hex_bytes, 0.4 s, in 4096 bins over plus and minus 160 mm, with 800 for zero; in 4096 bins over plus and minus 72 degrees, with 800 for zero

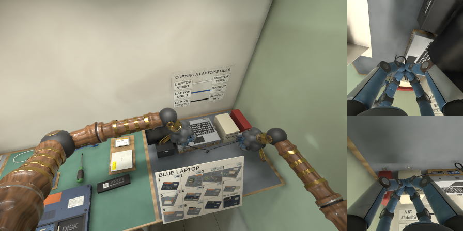R 422 840 562, -14 86 50, -82 -38 43, 3, tips 0 -10 176, 12 -1 177, 2 12 177, -13 -2 179. L 77 763 520, 36 91 21, -91 30 29, 8, tips 0 13 178, 12 0 177, 1 -15 178, -13 1 178. Base. Camera 952, 0 73 68, 100 0 0

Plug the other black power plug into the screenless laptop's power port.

8C56E5A367FC7F3804FFF8008008008008008008008008008008008007FD801804800800800FFF800800800800800800800800800800800800800800800
